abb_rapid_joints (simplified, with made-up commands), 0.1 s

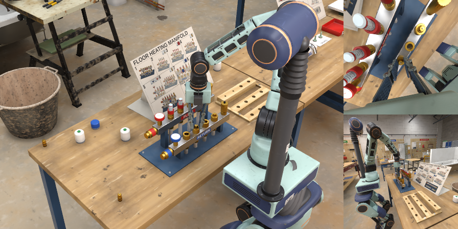R joints 68 33 88 134 -43 53 94, 350 37 130, 1 0 -100, -70 -71 -1, 21. Torso joints 323. Base. Camera -569 1048 1253, 57 -54 -62, -69 -72 0
MoveAbsJ [68.1,33.2,88.3,134.3,-43.4,53.0,93.8], v10, fine, tool0;
g_MoveTo 21.5;
Set_torso [323.0];
Set_base [0.0,0.0,0.0];

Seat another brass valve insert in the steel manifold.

MoveAbsJ [69.7,33.4,91.1,133.4,-42.3,55.4,93.4], v150, fine, tool0;
g_MoveTo 21.8;
